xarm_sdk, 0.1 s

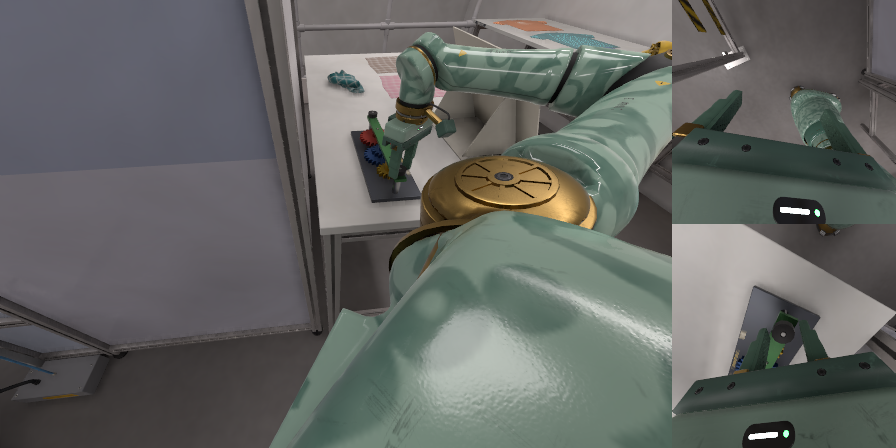R 235 -567 938, -1 -1 -100, 31 95 -1, 42. L 409 389 998, 1 0 -100, 0 -100 0, 110. Base. Head -62 48. Camera 142 -70 1279, 31 -59 -74, -88 -47 0
right.set_servo_cartesian([235.4, -567.4, 937.5, -179.4, -0.5, 162.0])
right.set_gripper_position(326)
left.set_servo_cartesian([409.3, 389.0, 998.2, 179.8, -0.3, 0.1])
left.set_gripper_position(850)
base.move(0.0, 0.0, 0.0)
head.move(-62.0, 48.0)

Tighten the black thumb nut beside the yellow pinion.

right.set_servo_cartesian([235.0, -567.5, 938.2, -179.6, -0.6, 187.4])
left.set_servo_cartesian([409.3, 389.0, 998.4, 179.8, -0.3, 0.1])
base.move(0.0, 0.1, 0.0)
